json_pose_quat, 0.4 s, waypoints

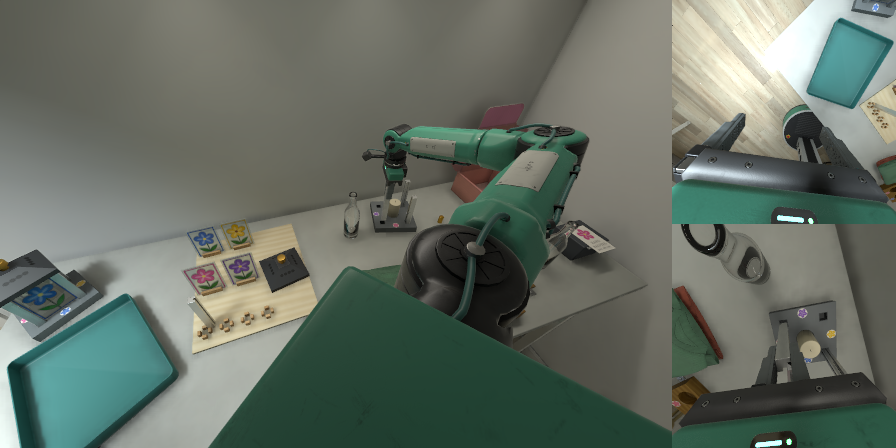R 330 -771 172, 0 0 -100, 56 -83 0, 18. L 591 382 463, 0 0 -100, 0 -100 0, 110. Base. Head -57 44. Camera 99 -70 720, 39 -60 -70, -84 -55 0
{"right": {"position": [0.330, -0.771, 0.172], "rotation": [0.001, 0.955, 0.295, 0.001], "gripper": 0.018}, "left": {"position": [0.591, 0.382, 0.463], "rotation": [0.000, 1.000, 0.000, -0.001], "gripper": 0.110}, "base": [0.000, 0.000, 0.000], "head": [-0.993, 0.775]}

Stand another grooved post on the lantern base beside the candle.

{"right": {"position": [0.330, -0.770, 0.165], "rotation": [0.001, 0.955, 0.296, 0.001], "gripper": 0.000}}
